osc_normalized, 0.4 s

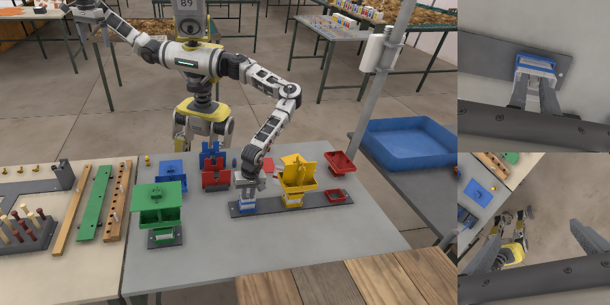R 301 -300 1317, 0 0 -100, 0 -100 0, 110. L 444 431 869, 0 0 -100, 53 -85 0, 19. Base. Camera 1152 621 1651, -74 -29 -61, -38 92 3

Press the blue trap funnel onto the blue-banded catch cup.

[0.000, 0.000, 0.000, 0.000, 0.000, 0.000, -1.00, 0.001, -0.002, 0.035, 0.000, 0.000, 0.000, 0.66, 0.000, 0.000, 0.000]
